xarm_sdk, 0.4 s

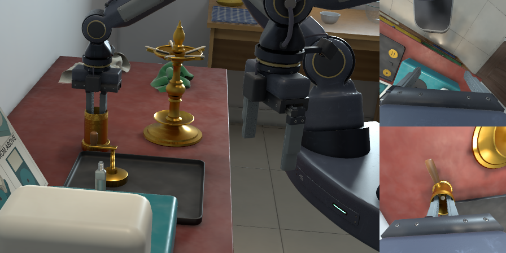R 502 -493 87, 0 0 -100, -87 49 0, 18. L 417 156 281, 0 0 -100, 0 100 0, 110. Base. Camera 892 903 656, -39 -84 -37, -92 39 7
right.set_servo_cartesian([502.3, -493.4, 86.7, 179.8, 0.1, -119.4])
right.set_gripper_position(140)
left.set_servo_cartesian([417.4, 155.9, 281.1, 180.0, -0.1, 180.0])
left.set_gripper_position(850)
base.move(0.0, 0.0, 0.0)

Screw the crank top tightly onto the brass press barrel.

right.set_servo_cartesian([502.2, -493.3, 123.6, 179.9, 0.1, -119.4])
left.set_servo_cartesian([417.4, 156.0, 281.2, 180.0, 0.0, 180.0])
